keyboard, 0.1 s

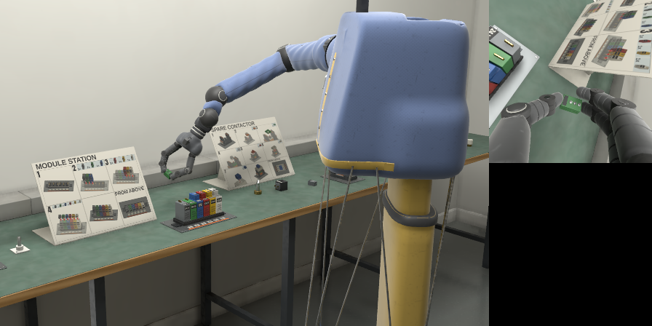R -289 685 2476, -58 80 -15, -79 -50 36, 25, tips 0 -24 176, 15 19 176, -15 27 178. Base. Camera 853, 0 25 97, 100 -1 0

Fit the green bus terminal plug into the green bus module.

> d13 r1 s18 k4 e1 x16
